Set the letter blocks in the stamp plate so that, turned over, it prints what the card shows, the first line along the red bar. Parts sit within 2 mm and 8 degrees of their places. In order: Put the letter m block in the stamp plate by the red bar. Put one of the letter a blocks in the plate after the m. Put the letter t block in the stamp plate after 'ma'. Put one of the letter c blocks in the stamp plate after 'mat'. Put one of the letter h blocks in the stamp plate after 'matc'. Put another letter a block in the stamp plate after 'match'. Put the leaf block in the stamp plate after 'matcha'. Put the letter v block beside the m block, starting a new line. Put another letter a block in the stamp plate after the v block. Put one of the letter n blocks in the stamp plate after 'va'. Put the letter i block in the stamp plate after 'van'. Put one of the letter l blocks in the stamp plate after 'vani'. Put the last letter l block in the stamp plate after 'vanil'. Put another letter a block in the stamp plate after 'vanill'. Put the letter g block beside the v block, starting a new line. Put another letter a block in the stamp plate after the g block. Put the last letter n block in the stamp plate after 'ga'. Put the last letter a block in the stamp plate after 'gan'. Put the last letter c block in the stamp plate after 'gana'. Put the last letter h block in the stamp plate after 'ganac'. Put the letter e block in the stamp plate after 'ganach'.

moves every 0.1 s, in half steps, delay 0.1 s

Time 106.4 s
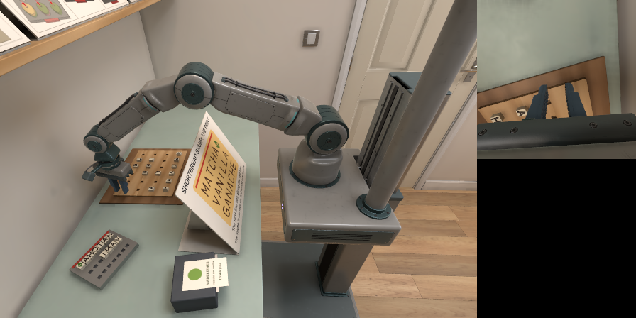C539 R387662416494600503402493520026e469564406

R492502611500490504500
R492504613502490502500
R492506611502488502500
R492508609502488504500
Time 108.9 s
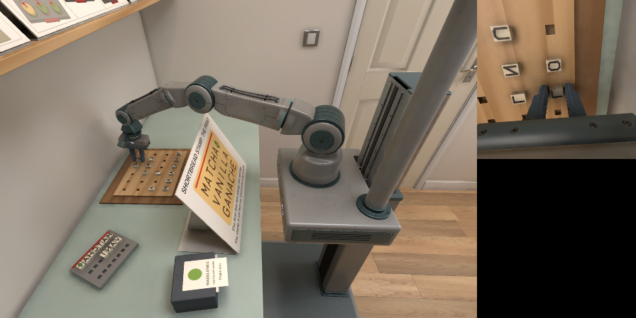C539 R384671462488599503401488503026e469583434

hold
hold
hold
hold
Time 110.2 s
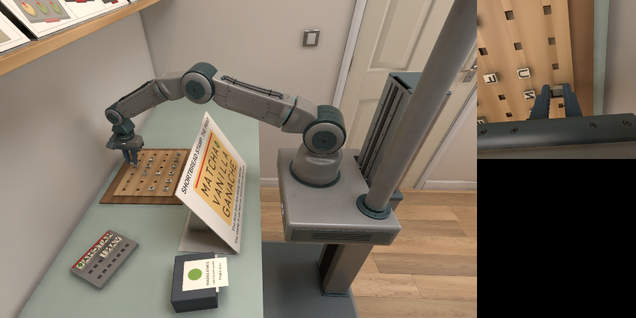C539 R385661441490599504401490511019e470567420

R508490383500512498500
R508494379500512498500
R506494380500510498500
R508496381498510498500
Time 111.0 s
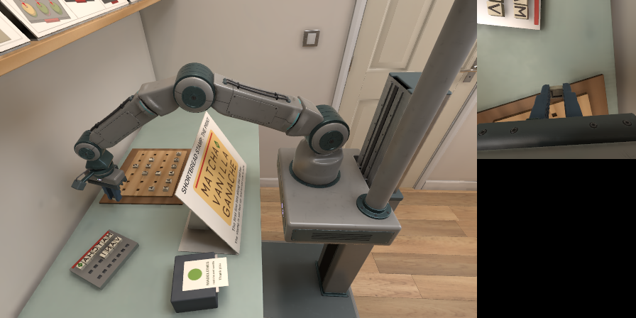C539 R387659389493600504404492526019e471563390

R508504383498510498500
R506506384500510498500
R506510386500510498500
R507514396498510498500
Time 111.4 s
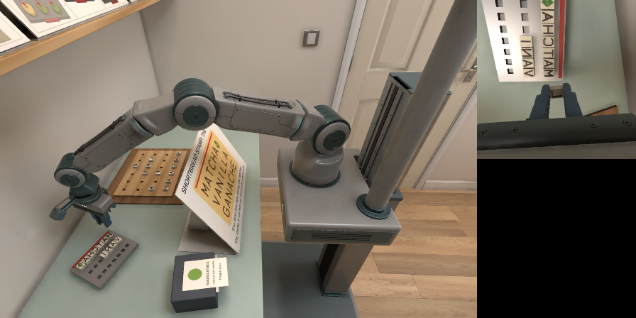C539 R389660363495600504406494534019e472569376

R506514414498510498500
R503516436498508498500
R502518456500506500500
R501514476
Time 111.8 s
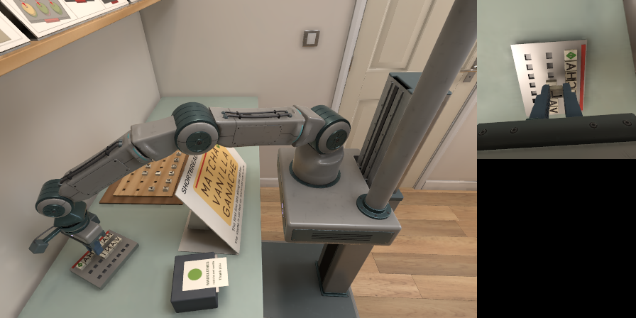C539 R390664346497600503409495540019e472578369

hold
R500500500
hold
hold
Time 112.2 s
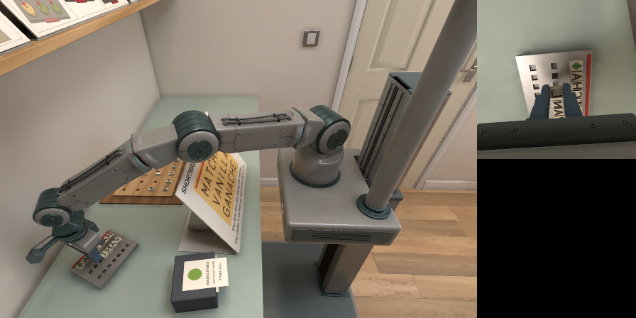C539 R390665344496600504409495541019e472579368

R500510502
R502518504
R502522504498502498500
R500520502
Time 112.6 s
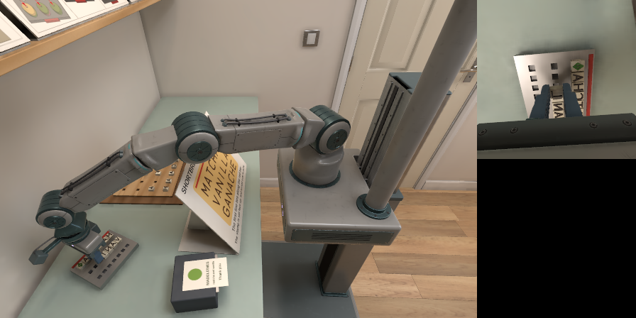C539 R390668344497600503409496541019e471580368

R500518502500500500500
R500516500
R500512500
hold
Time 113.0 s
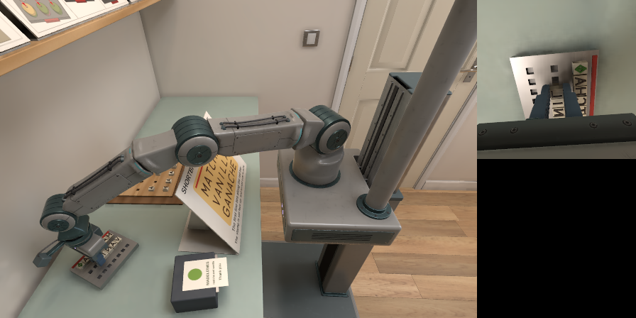C539 R390671345497600503409496541019e471583368

hold
R500500500
hold
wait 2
R500500500500500500514
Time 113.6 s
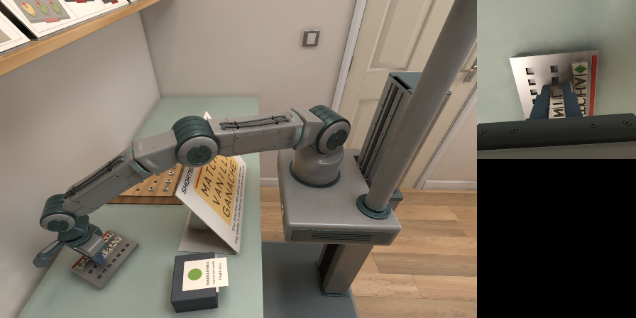C539 R390671345497600503409496541019e471582368

R500500500500500500507
hold
hold
R500496502
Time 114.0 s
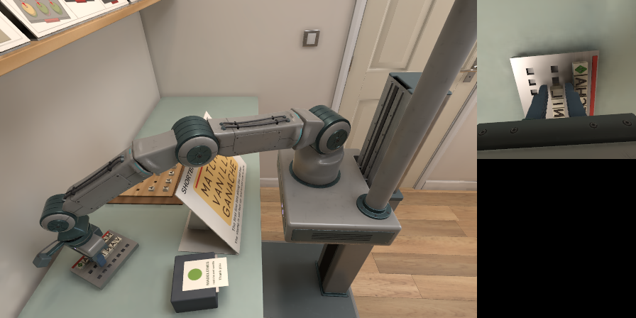C539 R390671344497600503409496541026e471583368

R500484502
R501474512
R504472536500496500500
R505476562498494500500
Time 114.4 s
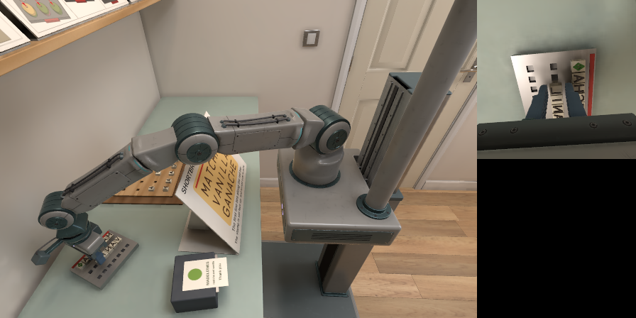C539 R390667348497600503409496540026e471577370

R504480586498492500500
R505484602498490500500
R508488612496490500500
R508492616496490500500
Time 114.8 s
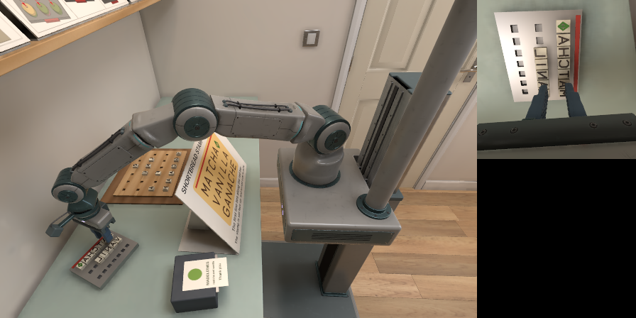C539 R392664369496600501406496534026e471565382

R508494616498490500500
R508494614498490500500
R508496616498490498500
R506496616498488498500
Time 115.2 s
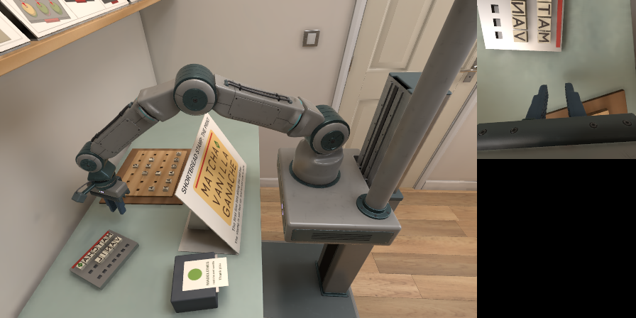C539 R393662394496600499404497527026e472559396

R506500616498488500500
R506500616496490500500
R508500616496490500500e504502580
R508502616498490500500e504508578
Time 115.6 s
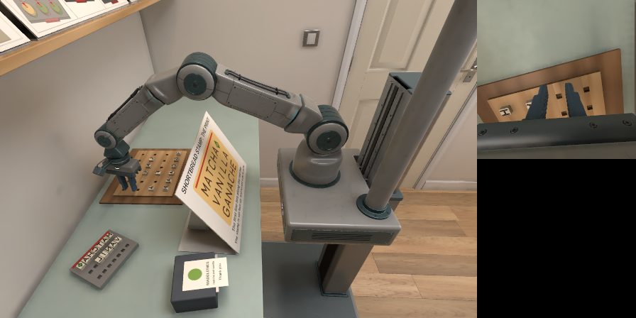C539 R395662419497600496402498519026e472558413

R506504616498490500500
R506506614498490498500
R508510614498490498500
R508510606498490500500
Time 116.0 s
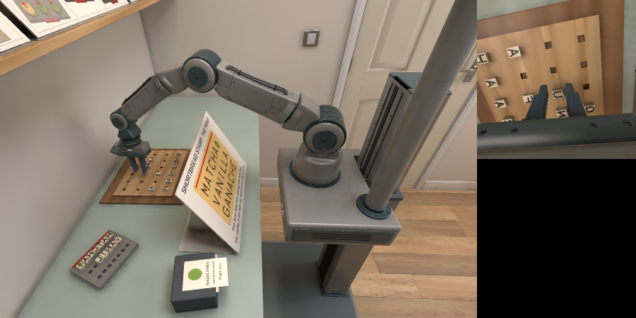C539 R397664444498600494401499511026e473563428

R507512590498490500500
R504514570498490500500
R503516548
R501514528500496500500
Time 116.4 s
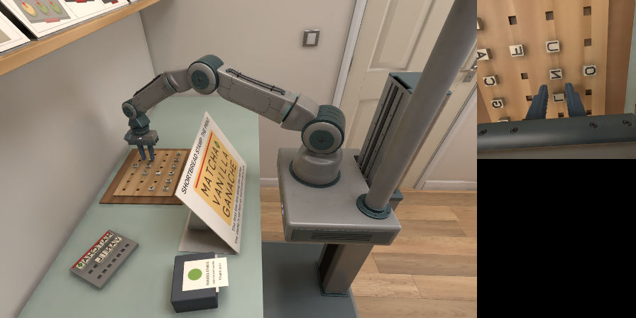C539 R398667460499600492400499505026e473570437

R501508512500498500500
hold
hold
hold
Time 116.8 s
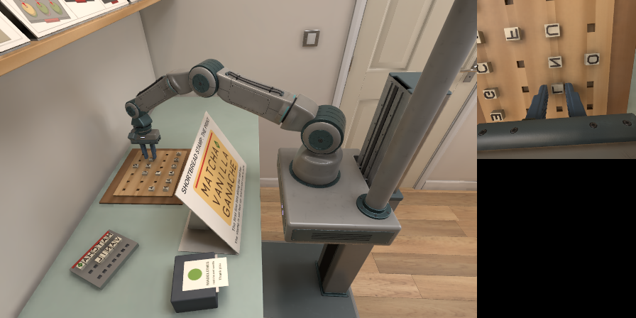C539 R398668462499600492400499504026e473572438

R498508500
R498516500
R500520500
R500516498
hold
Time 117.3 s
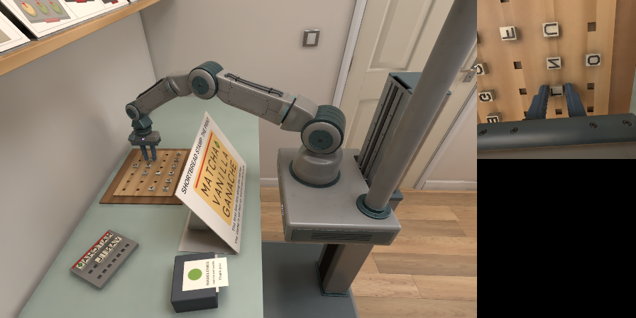C539 R398671462499600492400499504026e473574438

R500502500
hold
hold
R500500500500500500486
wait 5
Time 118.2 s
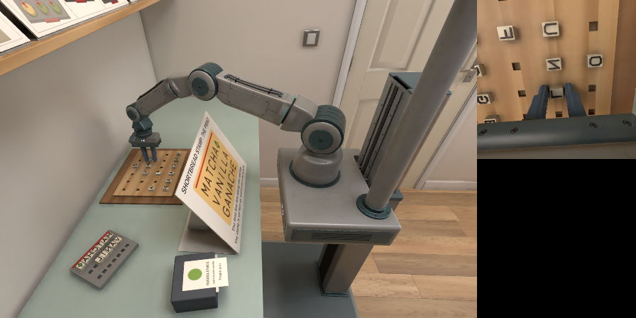C539 R398672462499600492400499504018e473575438

hold
hold
R500492500
R500478500500500500490
R499468488500502500500
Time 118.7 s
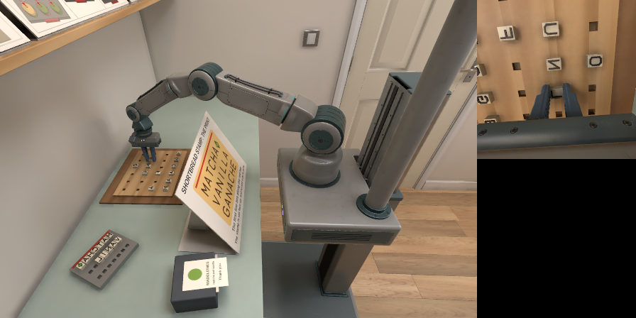C539 R398671462499600492400499504019e473573438

R498464466500504500500
R495466438500506500500
R493474412500508500500
R492482394500510500500
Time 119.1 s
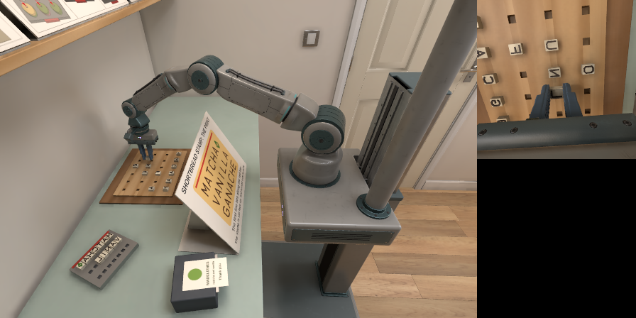C539 R397663449498600493400499508019e473565431

R492484382500510498500
R492486378500510498500
R492490376500510500500e497480438
R491494374498510500500
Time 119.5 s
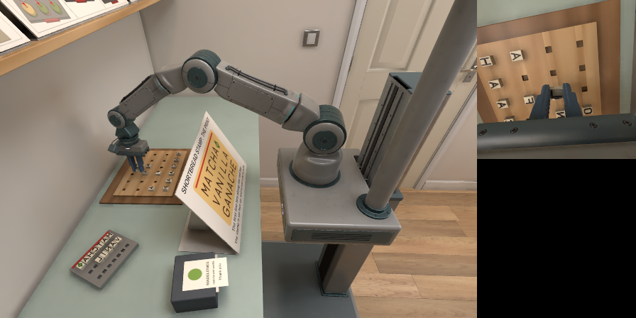C539 R395660427498600493401499515019e472559417

R492496376498510500500
R490496376500510500500
R492496376500510500500
R491500374500510500500
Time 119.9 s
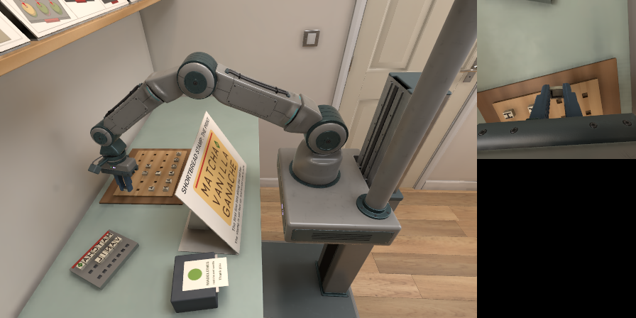C539 R393659400498600493403499522019e471559402

R492502376500510500500
R490504376500510500500
R490504376500512500500
R492506378500512502500
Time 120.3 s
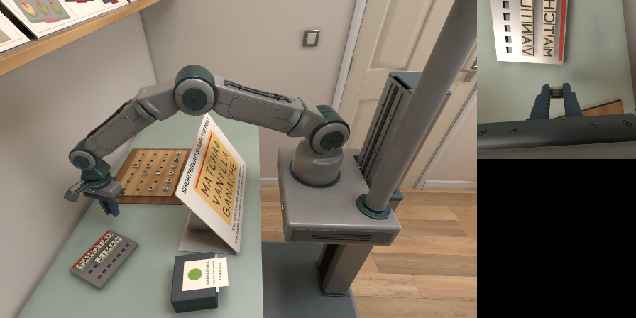C539 R390660369497600493405500531019e471564386

R492510384500510502500
R493512396498510500500
R491514412498510500500
R495516436500508500500
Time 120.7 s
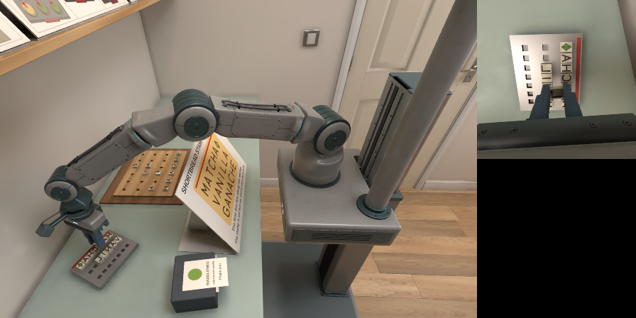C539 R388662346496600493408499539019e471575374

R498516458500506500500
R497512476
R497506490
hold
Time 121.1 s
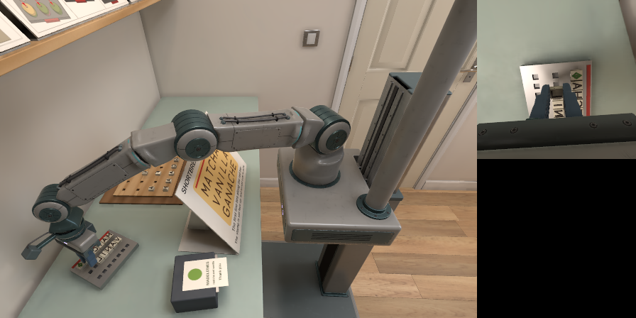C539 R388665340496600493409499541019e470581370

hold
hold
hold
R502510502
R502518502
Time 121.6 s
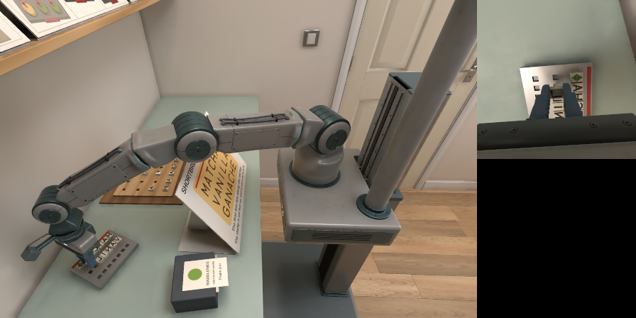C539 R388666340496600493409499541019e470581370

R502522502
R500518502
R500518502
R500518500
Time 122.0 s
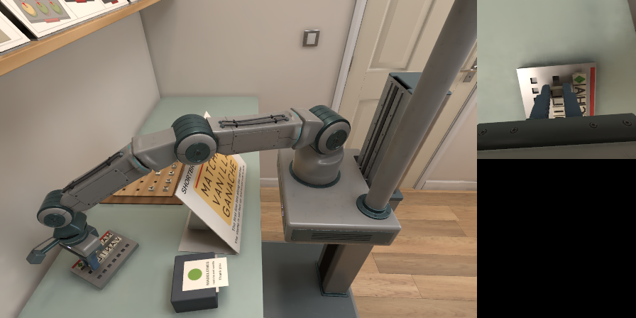C539 R388670340496600493409499541019e470583370

hold
R500504500
hold
hold
R500502500500500500515
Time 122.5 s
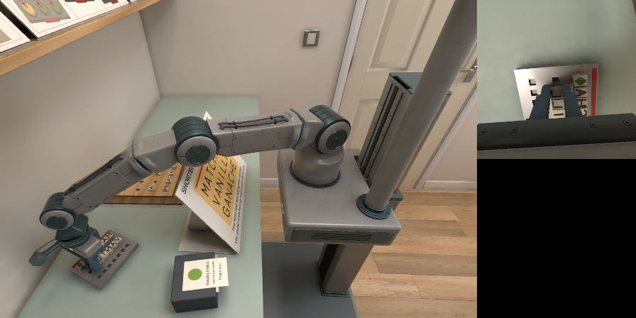C539 R388672340496600493409499541019e470584370

R500502500500500500507
hold
hold
R500490502
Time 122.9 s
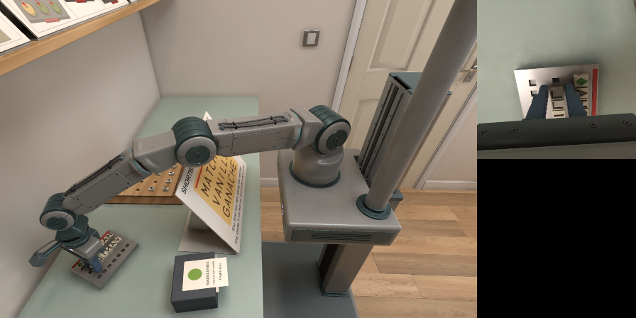C539 R388672340496600493409499541026e470584370

R500476502
R505468514500498500500
R512470537500496500500
R517474565498492500500
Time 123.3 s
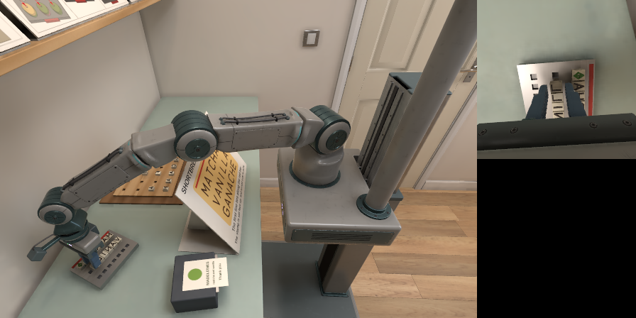C539 R390666346496600493408499539026e471576372

R525480587498488500500e507422558
R527486601498486502500
R530488609498484502500
R532492612498484500500
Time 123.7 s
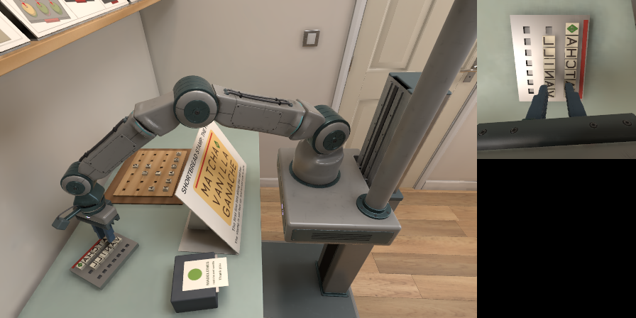C539 R395663365495599491405498530026e473560385

R532496614498484498500
R532498614496486500500
R532502614496486500500
R532504612498484500500
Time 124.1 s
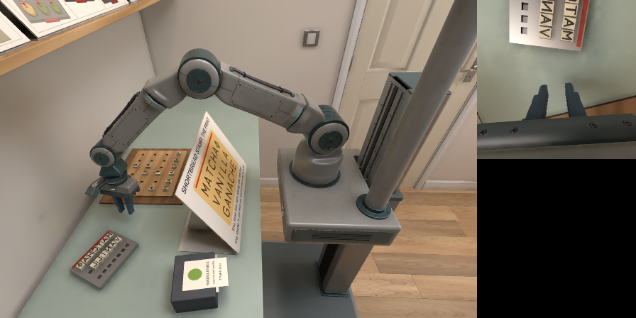C539 R403663393496599488402499518026e475552402

R530508609498484500500
R527510599498486500500
R524512585498486500500
R517516563498488498500
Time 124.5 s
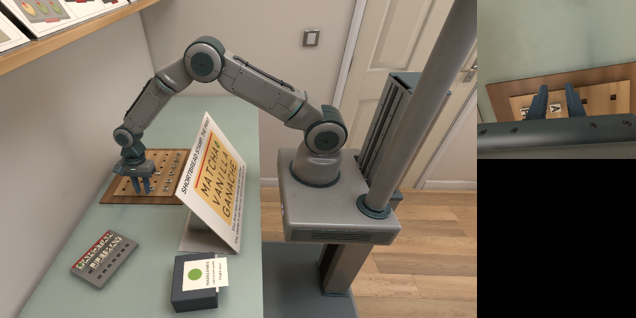C539 R408665411497599486400498508026e477550416

R512520539498492498500
R505516520500496500500
R502508508
R502502502
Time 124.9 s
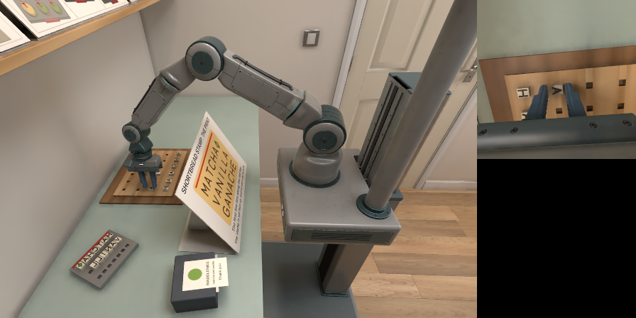C539 R410668417498599486400499504026e477552420

hold
hold
R498508500e499508510
R498516500e495514510
R500520502e492514504
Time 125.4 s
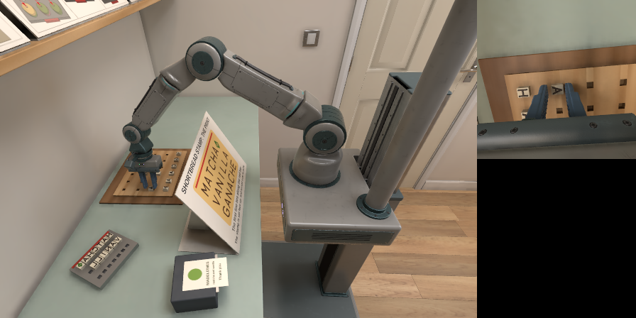C539 R410670417499599486400499504026e476553421

R500516500
hold
hold
R500500500
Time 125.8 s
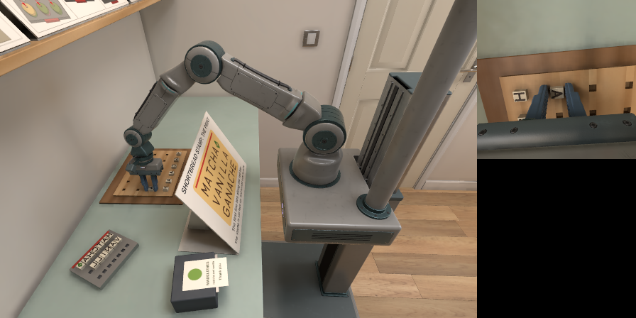C539 R410672417498599486400499504026e476554421

R500500500500498500500
hold
hold
R500500500500500500486
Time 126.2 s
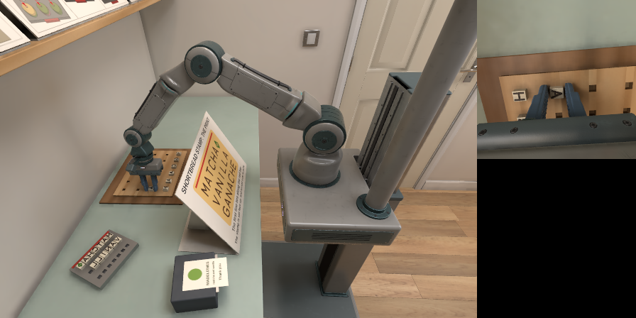C539 R410672417499599486400499503025e475554421

hold
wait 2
R500498500
R500486500500500500490
R500472496
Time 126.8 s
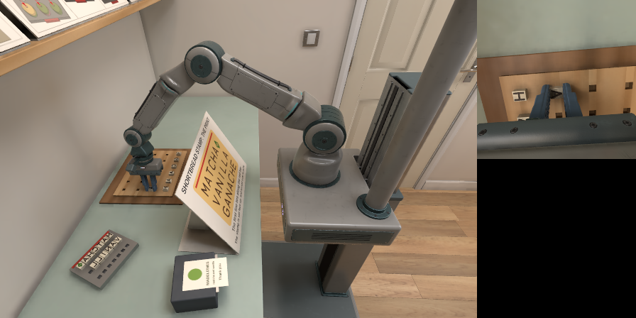C539 R410672417499599486400499503019e476554421

R495462478500504500500
R488460457500508500500
R480468431500510500500
R475476411500512500500
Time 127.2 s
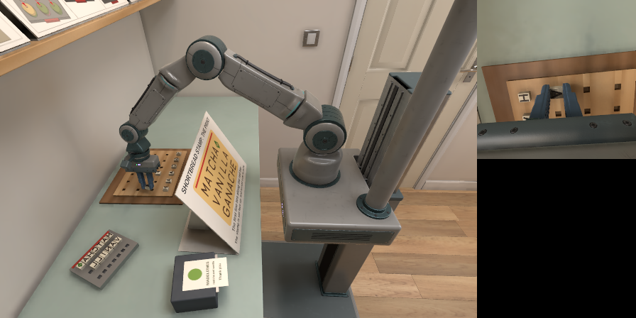C539 R407663408498599486400499508019e477550415

R471482401500512500500
R471486399500512500500
R471492399500512500500
R473494401500514500500
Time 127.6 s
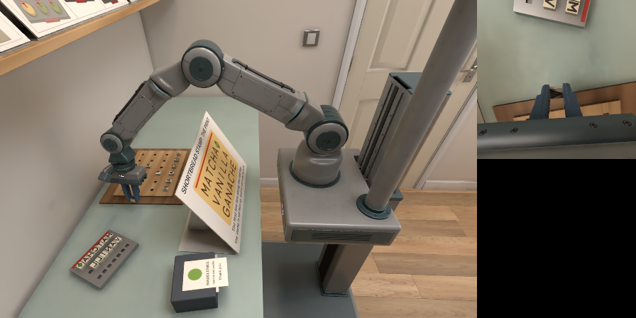C539 R401660387497599486402499518019e475552401

R473498399498514500500
R471498399498512502500
R471502401500512500500
R471502399500514500500
